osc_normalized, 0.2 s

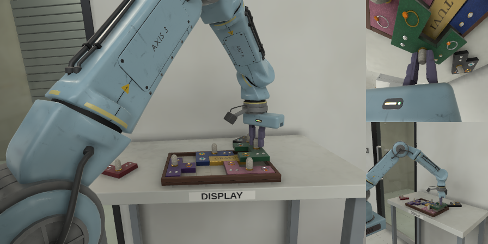R 492 -347 69, 0 0 -100, 72 70 0, 16. Camera -127 -174 284, 97 5 -23, 4 -100 -6

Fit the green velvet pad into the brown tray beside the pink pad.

[0.001, 0.002, -0.016, 0.000, 0.000, 0.000, 0.83]
